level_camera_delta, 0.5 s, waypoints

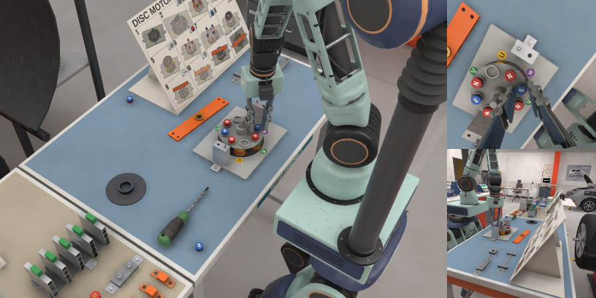R 104 972 965, 0 100 0, 98 0 21, 26. Base. Camera 1039, 1 75 67, 100 -1 0

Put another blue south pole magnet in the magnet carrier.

R485438493500495500500 B500500500
